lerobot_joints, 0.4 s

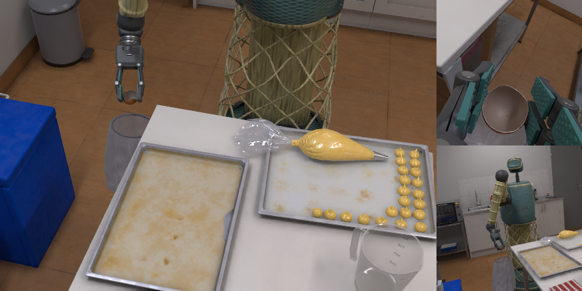R joints 123 4 -28 134 138 -69 13, 601 -383 867, 74 19 -65, 26 -97 1, 45. Torso joints 662. Camera 1821 151 1975, -69 -15 -71, -23 97 2
{"j1.pos": 123.1, "j2.pos": 4.1, "j3.pos": -28.1, "j4.pos": 134.3, "j5.pos": 137.7, "j6.pos": -69.4, "j7.pos": 12.7, "grip.pos": 40, "t1.pos": 661.7}

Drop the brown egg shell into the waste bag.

{"j1.pos": 123.1, "j2.pos": 4.1, "j3.pos": -28.1, "j4.pos": 134.3, "j5.pos": 137.7, "j6.pos": -69.4, "j7.pos": 12.7, "grip.pos": 57, "t1.pos": 661.7}
